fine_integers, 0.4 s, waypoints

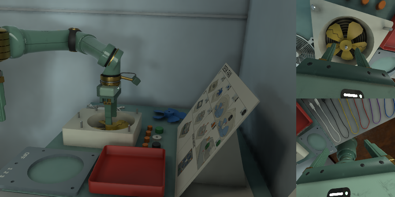R 440 -87 1014, 0 0 -100, 0 -100 0, 110. L 438 398 851, 0 0 -100, 26 -97 0, 60. Base. Camera 861 -351 1205, -34 89 -31, 93 37 3
44023,-8681,101414,31414,5,-19,11000,43754,39763,85111,-31135,-4094,38,5971,0,0,0

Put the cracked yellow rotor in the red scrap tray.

44052,-8664,101397,31414,5,-16,11000,43734,39733,83001,-31134,-4073,15,5972,4,-7,0
